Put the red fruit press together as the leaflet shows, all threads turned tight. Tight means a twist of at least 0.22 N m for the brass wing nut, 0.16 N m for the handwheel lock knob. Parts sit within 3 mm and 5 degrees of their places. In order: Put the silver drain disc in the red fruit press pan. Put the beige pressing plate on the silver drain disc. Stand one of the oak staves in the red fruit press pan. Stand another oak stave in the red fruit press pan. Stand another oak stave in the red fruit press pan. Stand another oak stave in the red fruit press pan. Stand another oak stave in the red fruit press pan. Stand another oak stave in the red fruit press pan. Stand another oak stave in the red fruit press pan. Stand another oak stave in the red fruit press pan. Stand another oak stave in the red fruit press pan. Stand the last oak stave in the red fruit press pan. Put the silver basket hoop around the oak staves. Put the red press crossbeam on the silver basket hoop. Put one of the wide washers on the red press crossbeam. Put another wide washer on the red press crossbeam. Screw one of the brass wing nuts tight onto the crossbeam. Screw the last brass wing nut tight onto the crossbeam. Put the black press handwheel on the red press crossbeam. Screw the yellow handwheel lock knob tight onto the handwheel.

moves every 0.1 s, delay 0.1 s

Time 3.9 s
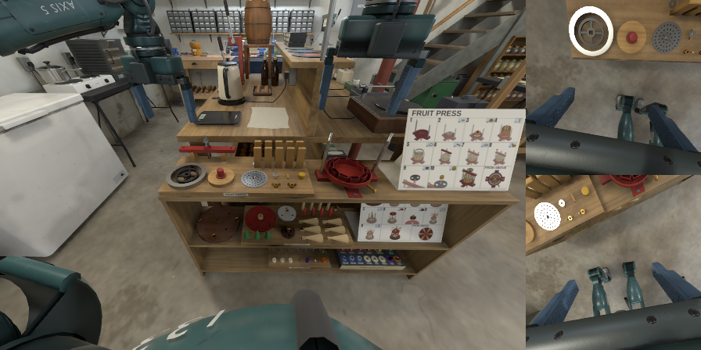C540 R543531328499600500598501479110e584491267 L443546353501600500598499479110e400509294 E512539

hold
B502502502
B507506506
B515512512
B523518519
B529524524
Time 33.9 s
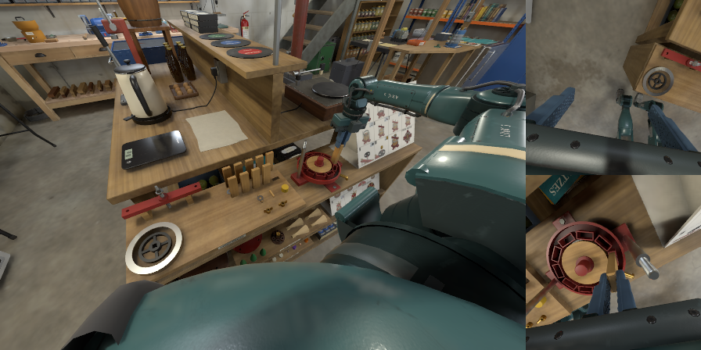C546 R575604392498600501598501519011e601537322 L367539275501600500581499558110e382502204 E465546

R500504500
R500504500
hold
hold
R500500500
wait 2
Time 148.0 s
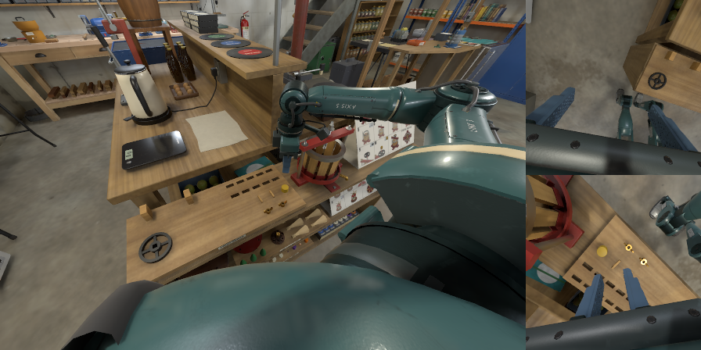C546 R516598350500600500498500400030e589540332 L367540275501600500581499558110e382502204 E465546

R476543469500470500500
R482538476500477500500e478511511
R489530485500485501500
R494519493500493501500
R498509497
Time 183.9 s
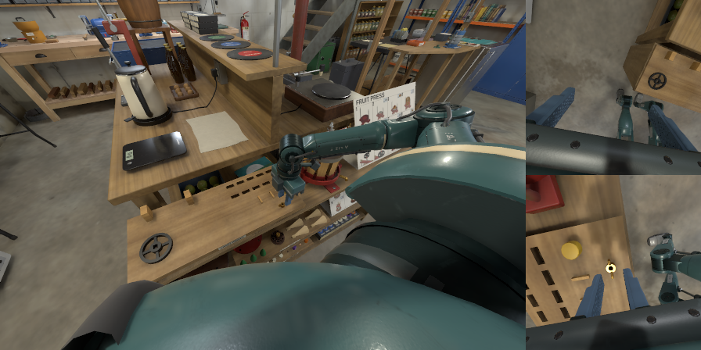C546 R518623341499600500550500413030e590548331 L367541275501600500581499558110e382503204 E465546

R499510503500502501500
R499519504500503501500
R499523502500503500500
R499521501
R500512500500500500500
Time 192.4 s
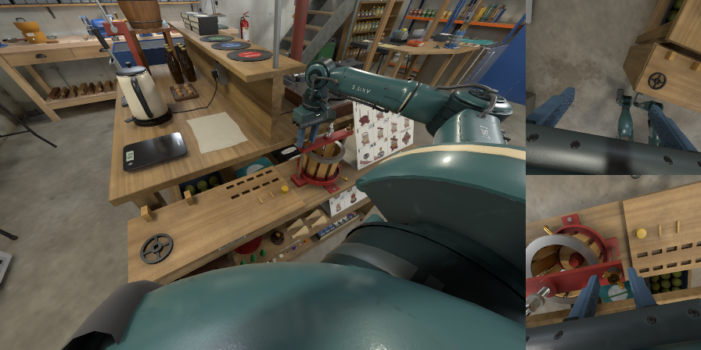C546 R536589376499600500420499441042e595540328 L367541275501600500581499558110e382503204 E465546

R500500500500441500500
R500500500500441500500
R500500500500440500500
R500500500500440500500
R500500500500441500500
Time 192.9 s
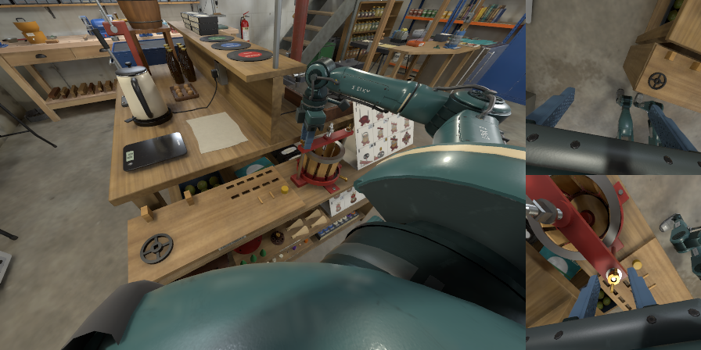C546 R536589376499600500519501402042e595541328 L367542275501600500581499558110e382503204 E465546

R500500500500441500500
R500500500500440500500e501497501
R500500500500440500500
R500499500500441500500
R500501500500441500500
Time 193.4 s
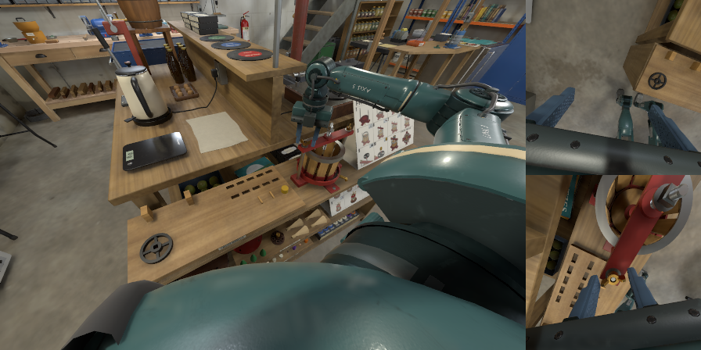C546 R536588376498600500597502475042e595540328 L367541275501600500581499558110e382503204 E465546

R500501500500440500500
R500500500500444500460
R500500500500465500460
R500500500500488500461
hold
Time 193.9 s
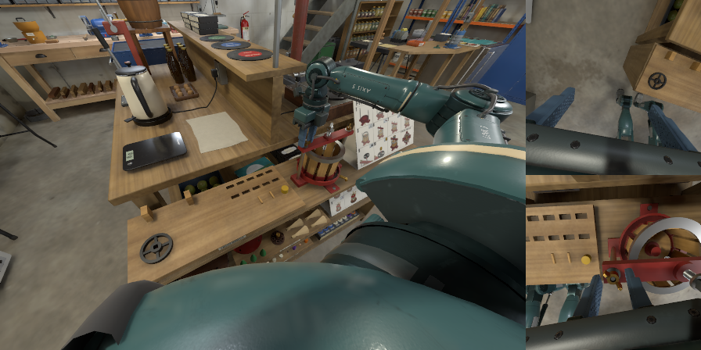C546 R536589376498600500576501565030e595540328 L367541275501600500581499558110e382503204 E465546

hold
hold
R500500500500504500500
R500500500500525500500
R500500500500548500500
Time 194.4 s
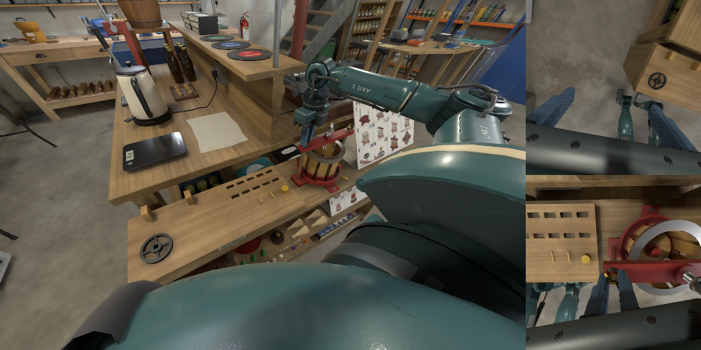C546 R536589376498600500576501565015e595540328 L367541275501600500581499558110e382503204 E465546

R500500500500558500500
R500500500500559500500e501498501
R500500500500559500500
R500500500500560500500
R500500500500560500500
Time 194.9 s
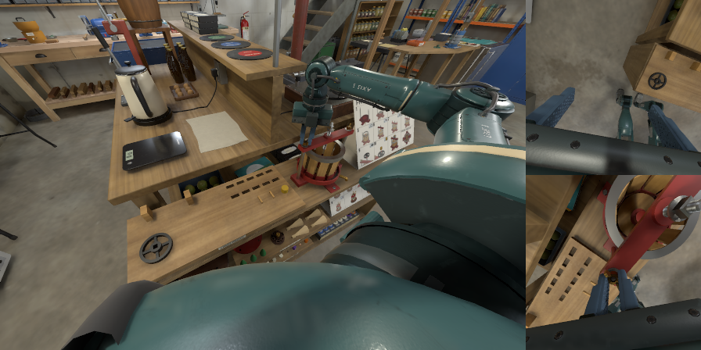C546 R536588376499600500595501470015e595539328 L367541275501600500581499558110e382503204 E465546

R500500500500559500500
R500500500500559500500
R500500500500560500500
R500500500500560500500e500498501
R500500500500560500500
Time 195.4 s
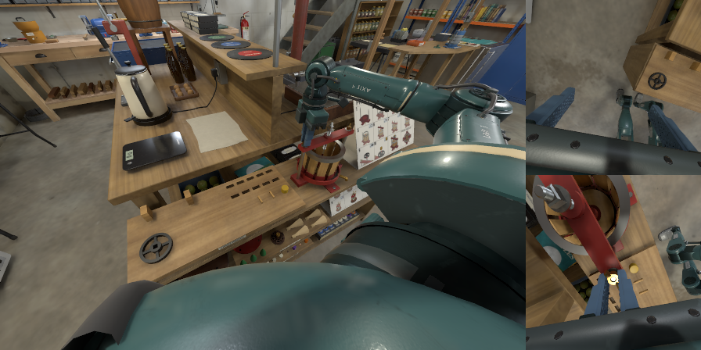C546 R536588376499600500514501401015e595540328 L367541275501600500581499558110e382503204 E465546

R500500500500560500500
R500500500500559500500
R500500500500559500500
R500500500500560500500
R500500500500560500500
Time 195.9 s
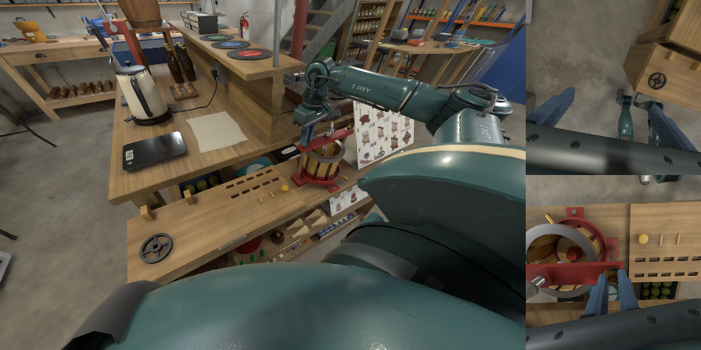C546 R536588376499600500417499445015e594540328 L367541275501600500581499558110e382503204 E465546

R500500500500560500500e502497500
R500500500500560500500
R500500500500559500500
R500500500500559500500
R500500500500560500500
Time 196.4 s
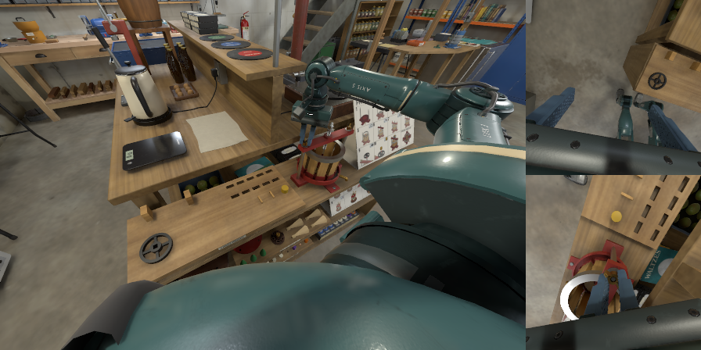C546 R536588376499600500414499551015e595539328 L367541275501600500581499558110e382503204 E465546

R500500500500560500500
R500500500500560500500
R500500500500560500500
R500500500500555500500
R500500500500534500500
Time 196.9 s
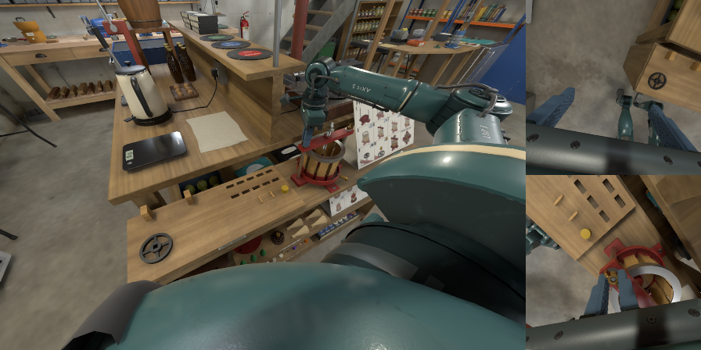C546 R536588376499600500509500600015e595540328 L367541275501600500581499558110e382503204 E465546

R500500500500513500500
hold
hold
R500500500500475500527
R500500500500450500500e501496501
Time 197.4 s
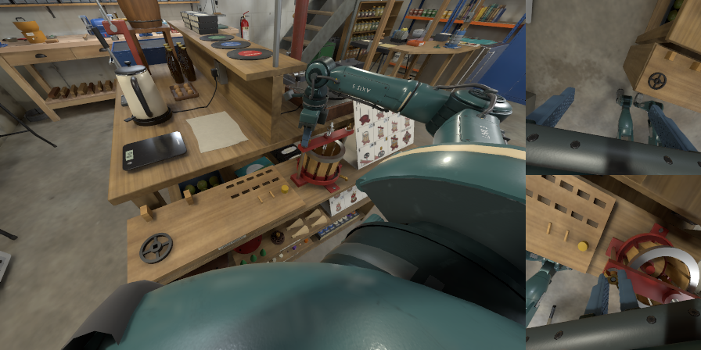C546 R536589376499600500539501592015e595540328 L367541275501600500581499558110e382503204 E465546

R500500500500441500500
R500499501501440500500
R501500500500440500500
R500500500500441500500
R500500500500441500500
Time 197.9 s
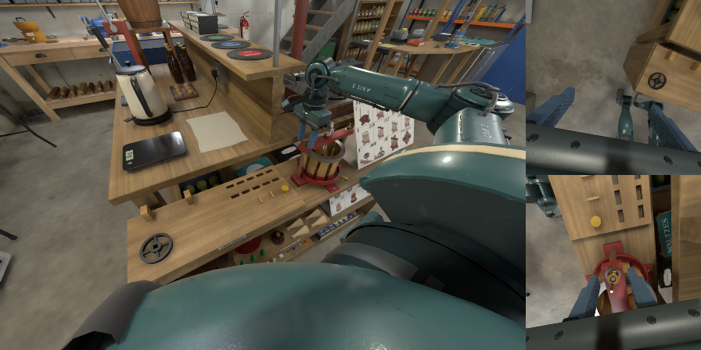C546 R536588376499600500440499580042e595539328 L367541275501600500581499558110e382503204 E465546

R500500500500440500500
R500501500500440500500
R500500500500440500500
R500500500500440500500
R500500500500441501500
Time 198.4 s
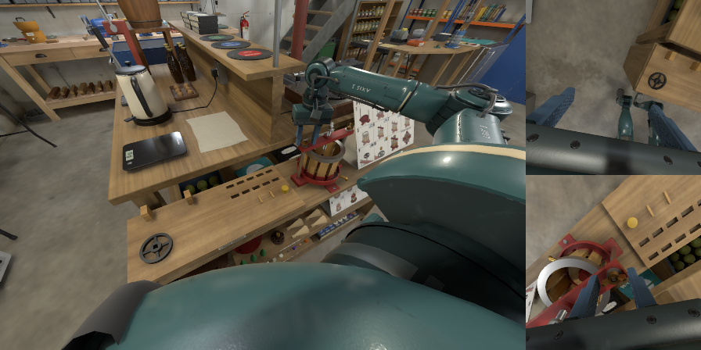C546 R536589376499600500402499481042e594540328 L367541275501600500581499558110e382503204 E465546

R500500500500441501500e501498500
R500500500500441500500
R500500500501440500500
R500500500500440500500
R500500500500441500500
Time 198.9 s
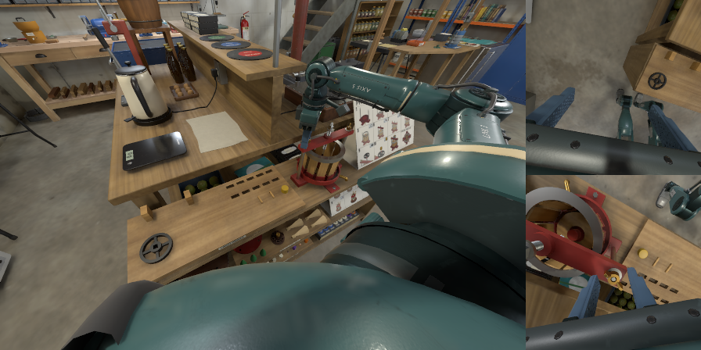C546 R536589376499600500475500403042e595540328 L367541275501600500581499558110e382503204 E465546

R499500500500441500500
R500500500500440500500
R500500500500440500500e500498501
R500500500500441500500
R500500500500441500500
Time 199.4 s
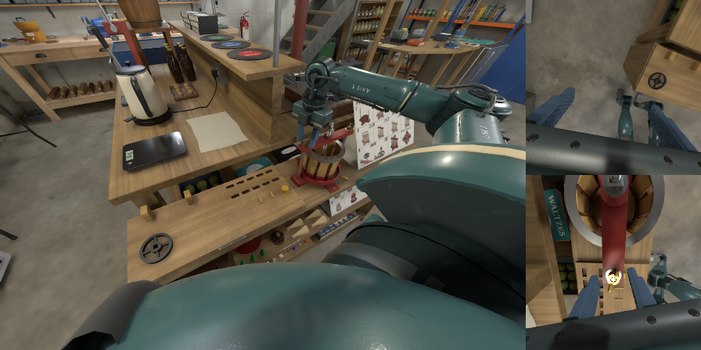C546 R536589376499600500576501435042e595540328 L367541275501600500581499558110e382503204 E465546

R500500500500440500500
R500500500500440500500
R500500500500441500500
R500500500500445500460
R500500500500465500460
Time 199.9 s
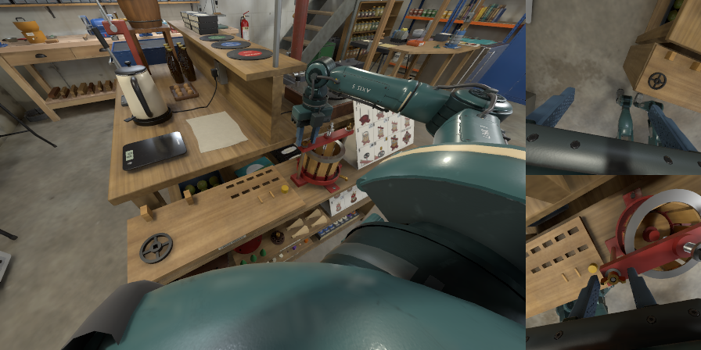C546 R536589376499600500592501540042e595540328 L367541275501600500581499558110e382503204 E465546

R500500500500487500460
R500500500500498500467
hold
hold
R501500500500505500500
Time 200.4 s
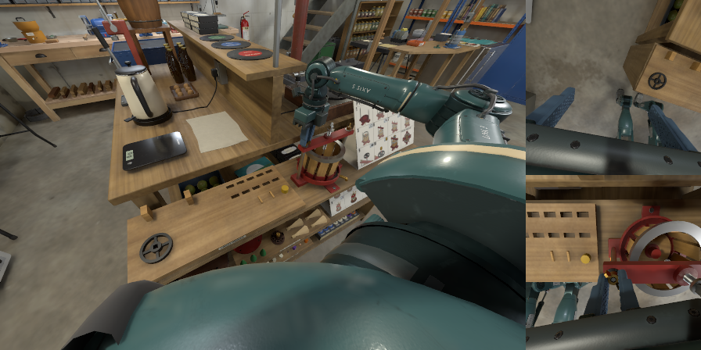C546 R536589376498600500574501567015e595540328 L367541275501600500581499558110e382503204 E465546

R501500500500525500500e501497500
R501500500500547500500
R500500500500558500500
R500500500500560500500
R500500500500560500500
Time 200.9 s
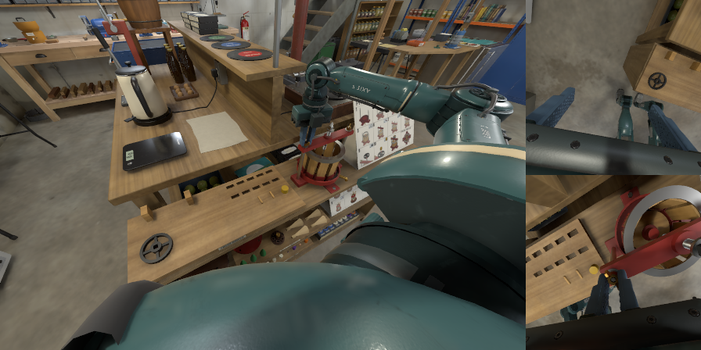C546 R536589376499600500599501514015e595540328 L367541275501600500581499558110e382503204 E465546

R500500500500559500500
R500500500500559500500
R500500500500560500500
R500500500500560500500e501497500
R500500500500560500500
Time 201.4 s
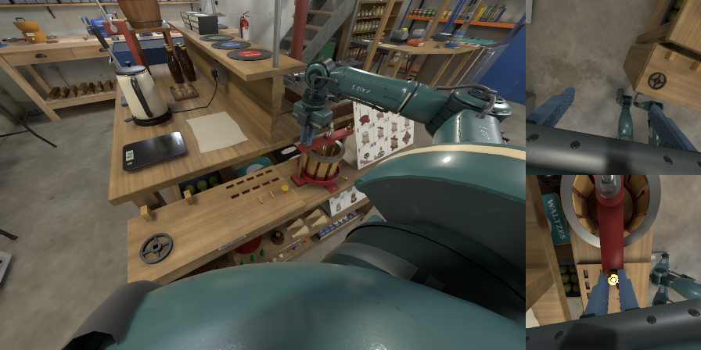C546 R536589376499600500555501417015e595540328 L367541275501600500581499558110e382503204 E465546

R500500500500560500500
R500500500500559500500
R500500500500559500500
R500500500500560500500
R500500501500560500500
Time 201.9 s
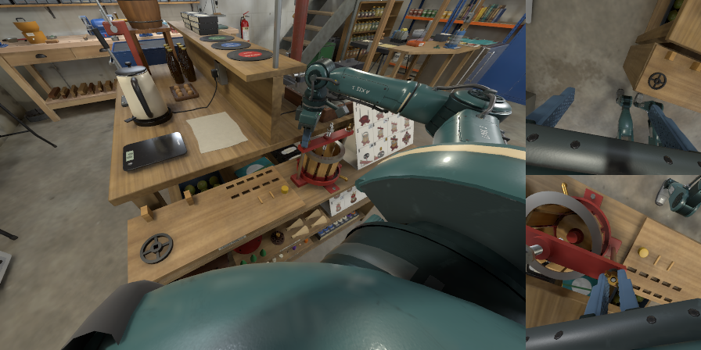C546 R536589376499600500449500414015e595540328 L367541275501600500581499558110e382503204 E465546

R500500501500560500500
R500500501500560500500
R500500501500560500500e501497500
R500500501500559500500
R500500501500559500500
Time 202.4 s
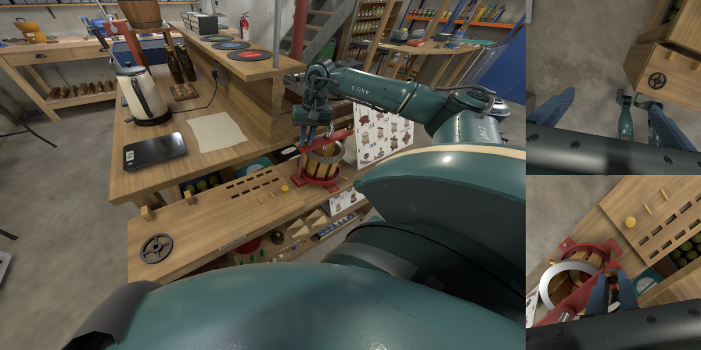C546 R536589376499600500400499509015e595540328 L367541275501600500581499558110e382503204 E465546

R500500501500560500500
R501500501500560500500
R501500501500560500500
R501500501500560499500
R501500500500560499500
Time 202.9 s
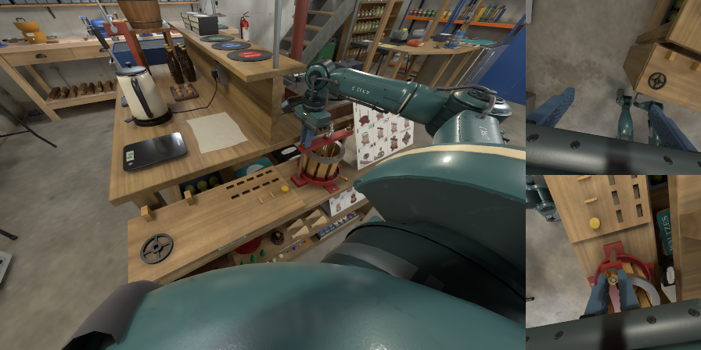C546 R536590376498600500465499594015e595541328 L367542275501600500581499558110e382503204 E465546

R501500500500555500500
R501500500500535500500
hold
hold
hold
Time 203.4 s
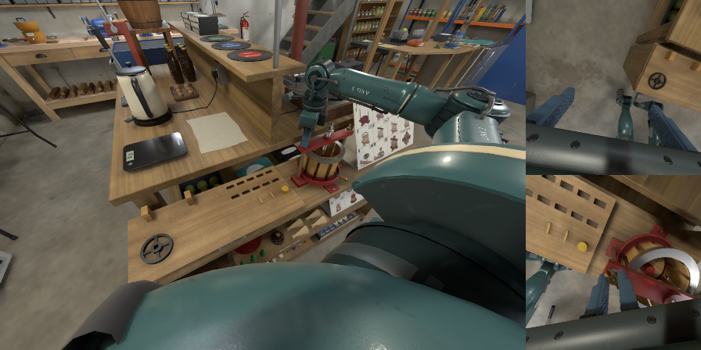C546 R536590376498600500539500592015e595541328 L367542275501600500581499558110e382503204 E465546

R501500500500475500527
R501500500500450500500
R501500500500441500500
R499500500500440500500
R499500500500440500500
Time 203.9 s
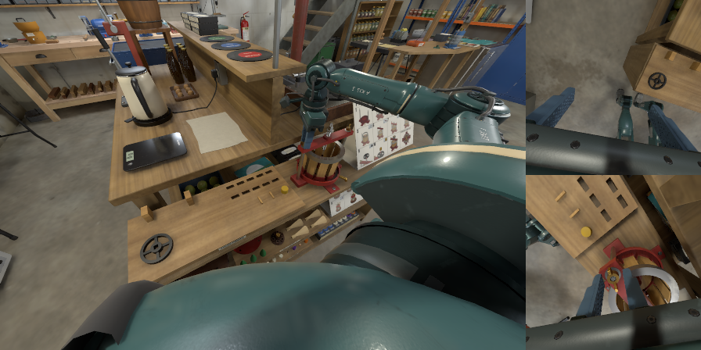C546 R536590376498600500481499598034e595541328 L367542275501600500581499558110e382503204 E465546

R500500500500441500500
R500500500500441500500
R500500500501440500500
R500500500501440500500
R500500500500441500500
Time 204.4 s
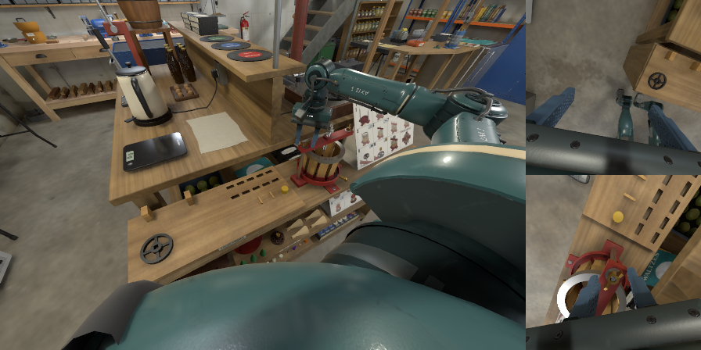C546 R536590376498600500403498526042e594542328 L367542275501600500581499558110e382503204 E465546

R500500500500441500500e501497500
R500500500500440500500
R500500500500440500500
R500501500500441500500
R500500500500441500500
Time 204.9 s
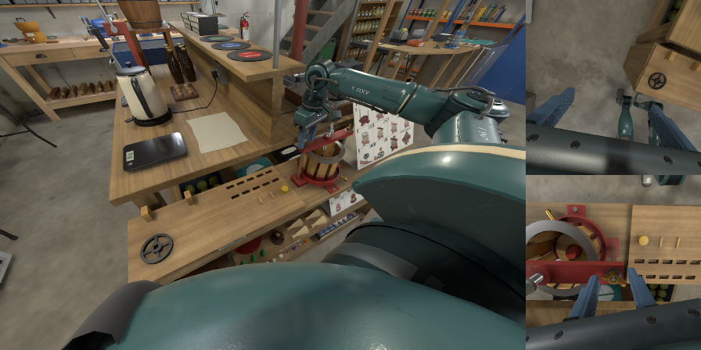C546 R536590376499600500435499424042e594541328 L367542275501600500581499558110e382503204 E465546

R500499500500440500500
R500500500500440500500
R500501500500441500500
R500500500500441500500
R500500500500440500500
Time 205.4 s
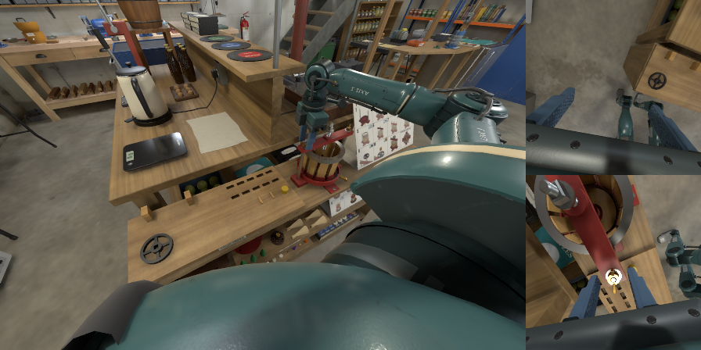C546 R536590376499600500540501408042e594542328 L367542275501600500581499558110e382503204 E465546

R500500500500440500500
R500500500500441500500e501496500
R500500500500441500500
R500499500500440500500
R500500500500440500500
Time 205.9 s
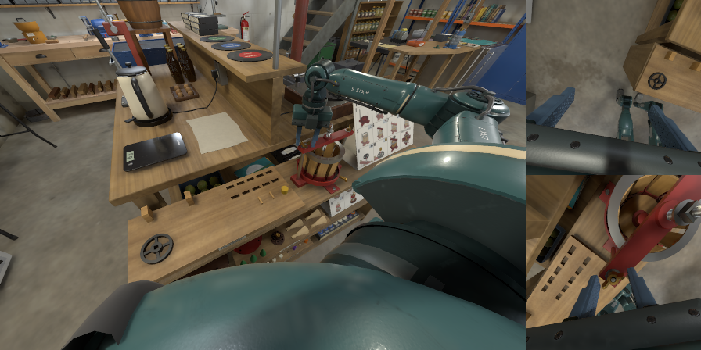C546 R533593373499600501600501496042e592544325 L365544272501600500581499558110e379506200 E465546

R500500500500445500460
R500500500500466500460
R500500500500488500460
R500500500500498500500
hold
